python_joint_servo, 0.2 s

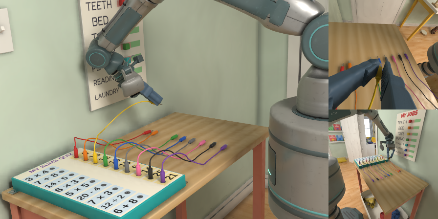R joints 15 59 73 -32 83 -39, 533 -271 159, -60 -37 -70, -59 81 8, 10. Torso joints 179. Base. Camera 187 1064 535, 23 -93 -29, -97 -22 -5
arm.servo_j([0.267, 1.034, 1.273, -0.550, 1.453, -0.682])
arm.gripper.move(0.010)
torso.move(0.179)
base.move(0.000, 0.000, 0.000)

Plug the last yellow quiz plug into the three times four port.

arm.servo_j([0.267, 0.965, 1.290, -0.407, 1.465, -0.615])
arm.gripper.move(0.000)
